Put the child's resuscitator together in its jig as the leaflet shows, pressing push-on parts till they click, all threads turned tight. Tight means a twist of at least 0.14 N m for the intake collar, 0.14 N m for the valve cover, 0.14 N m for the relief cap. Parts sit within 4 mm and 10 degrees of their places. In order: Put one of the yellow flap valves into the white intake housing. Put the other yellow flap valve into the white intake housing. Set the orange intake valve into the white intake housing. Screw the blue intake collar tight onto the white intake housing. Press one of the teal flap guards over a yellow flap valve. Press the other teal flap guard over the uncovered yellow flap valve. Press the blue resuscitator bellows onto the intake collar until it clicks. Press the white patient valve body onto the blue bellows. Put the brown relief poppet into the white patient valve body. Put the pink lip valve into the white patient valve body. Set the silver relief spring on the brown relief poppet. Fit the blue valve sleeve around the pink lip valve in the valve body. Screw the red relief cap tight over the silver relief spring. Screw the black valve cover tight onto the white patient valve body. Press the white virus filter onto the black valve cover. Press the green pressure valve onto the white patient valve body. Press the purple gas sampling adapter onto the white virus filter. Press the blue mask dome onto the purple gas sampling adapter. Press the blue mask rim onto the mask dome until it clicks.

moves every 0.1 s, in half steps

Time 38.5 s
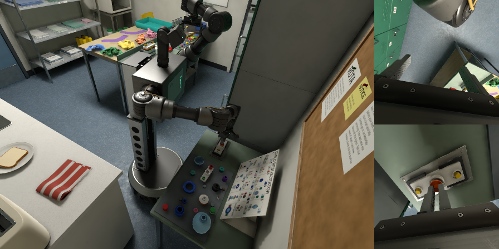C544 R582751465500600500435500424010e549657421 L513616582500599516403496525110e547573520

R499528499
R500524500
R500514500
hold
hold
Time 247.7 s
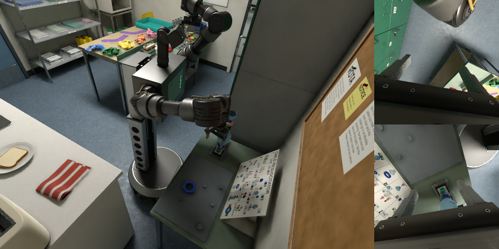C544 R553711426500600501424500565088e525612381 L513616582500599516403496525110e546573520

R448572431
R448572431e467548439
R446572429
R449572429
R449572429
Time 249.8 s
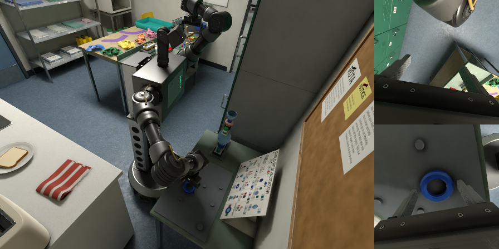C544 R523762384500600500424500565088e492656346 L513616582500599516403496525110e546573520

R500516500
hold
hold
R500498500500500500460
R500498500500500500460
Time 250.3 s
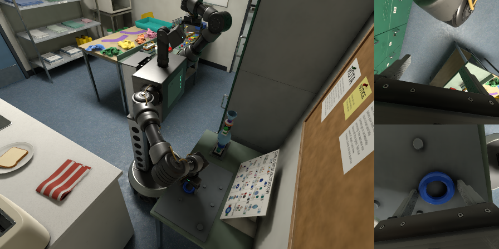C544 R523764384500600500424500565086e492658346 L513616582500599516403496525110e546573520

R500500500500500500460
R500500500499500499460
R500496500499500499490
R500478503500500500490
R506454508500500500490
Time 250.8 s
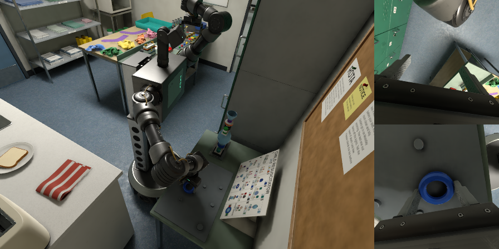C544 R523763384500600500424500565074e492657346 L513616582500599516403496525110e546573520

R520430525500500500500
R533416544
R542410559
R547414566
R551418568
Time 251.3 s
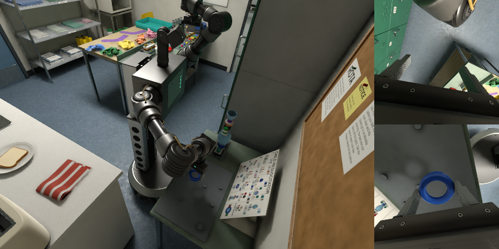C544 R531743395500600500424500565074e502645350 L513616582500599516403496525110e546573520

R551418568
R548418568
R548416568e554432554
R551418568e550426561
R551418568e542414568
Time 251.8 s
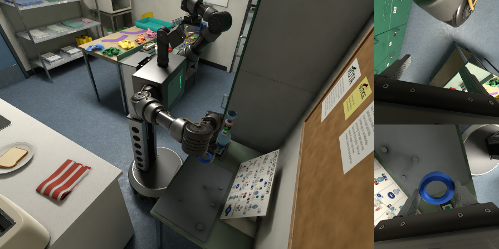C544 R544721413500600500424500565074e517628364 L513616582500599516403496525110e546573520

R548418568e535418569
R548416568e530428566
R550418566e525442565
R551418568e523446565
R550418566e520448568
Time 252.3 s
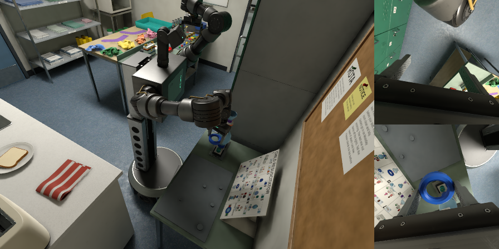C544 R556700430500600500424500565074e524610382 L513616582500599516403496525110e546573520

R550418569e513436578
R550418569e506430585
R551420568e506440588
R552428572e510458589
R558440578e518472598
